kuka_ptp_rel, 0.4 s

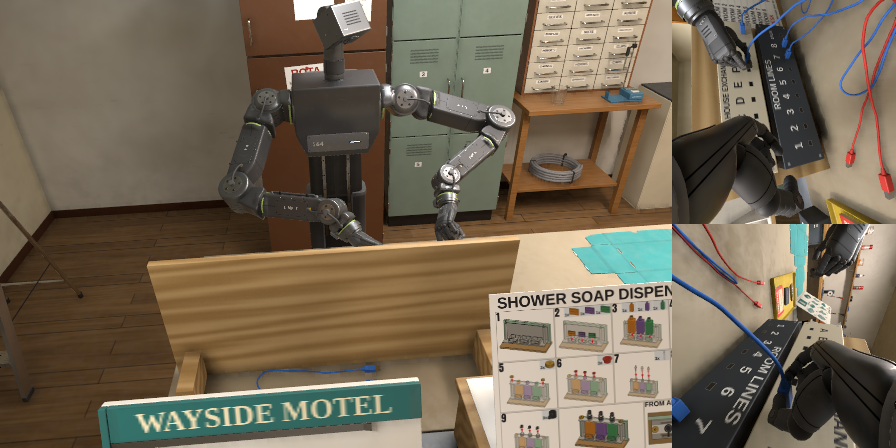R joints 57 22 -74 94 34 -42 -29, 585 53 196, 73 -1 -69, 0 100 -1, 4, tips 14 26 91, 15 49 92, 6 37 53, -8 36 47, -18 35 43. L joints 23 77 -53 130 5 -47 15, 471 302 188, 56 47 -68, -64 77 0, 16, tips 14 -19 91, 14 -60 91, 5 -37 63, -8 -34 55, -18 -33 50. Torso joints 817. Base. Camera 1600 -89 1019, -84 4 -54, 7 100 -4

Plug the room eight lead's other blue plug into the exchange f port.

R: PTP_REL {A1 0.11, A2 -0.17, A3 -0.02, A4 -0.28, A5 0.13, A6 0.06, A7 -0.11}
R: GRIP(0.0)
L: GRIP(16.3)
